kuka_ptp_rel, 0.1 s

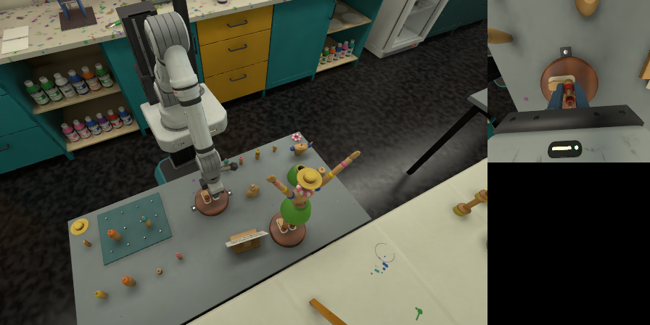R joints 3 29 128 1 23 91, 464 -23 780, 0 1 -100, 100 -9 0, 21. Torso joints 425. Base. Camera 924 -171 1662, -49 30 -82, 51 86 1

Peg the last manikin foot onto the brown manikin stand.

PTP_REL {A1 -0.12, A2 0.50, A3 -0.02, A4 -0.60, A5 -0.53, A6 0.72}
GRIP(0.5)
